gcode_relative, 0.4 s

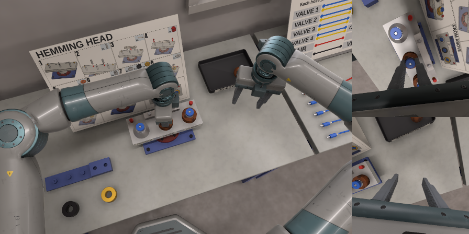R 538 -417 183, 0 0 -100, -43 -90 0, 70. L 557 -141 148, 0 0 -100, 98 -19 0, 26. Base. Camera 233 -95 959, 37 -9 -93, -24 -97 0

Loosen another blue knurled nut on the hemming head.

T2 G91 G1 X0.1 Y0.5 Z-0.8 A0.0 B0.1 C-29.3 S38.2
